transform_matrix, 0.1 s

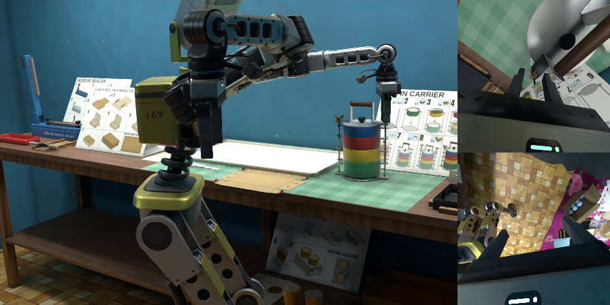R 160 -554 1116, 0 0 -100, 0 -100 0, 110. L 587 342 988, 0 0 -100, -5 100 0, 37. Base. Camera 332 -1577 1349, -13 96 -23, 99 13 -5
right matrix: 1.000 0.000 0.000 0.160 0.000 -1.000 0.000 -0.554 0.000 0.000 -1.000 1.116; gripper: 0.110
left matrix: -0.999 -0.046 -0.001 0.587 -0.046 0.999 0.000 0.342 0.001 0.000 -1.000 0.988; gripper: 0.037
base: 0.000 0.000 0.000

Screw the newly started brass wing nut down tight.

left matrix: -0.894 -0.448 -0.001 0.587 -0.448 0.894 0.000 0.342 0.001 0.000 -1.000 0.999
